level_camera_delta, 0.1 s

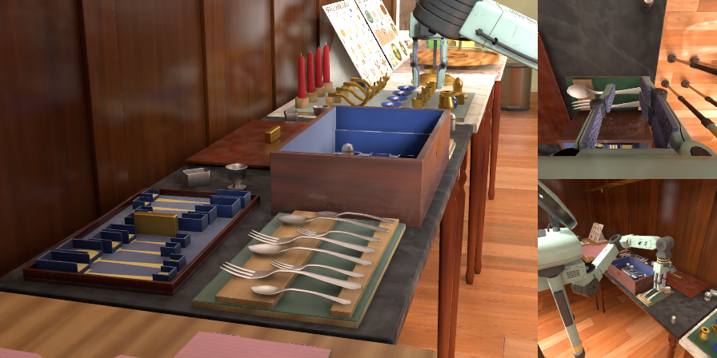R 349 271 1698, 0 100 -1, 95 0 -32, 39. Base. Camera 1197, -1 28 96, 100 2 0

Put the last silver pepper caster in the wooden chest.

R537500555501500500500
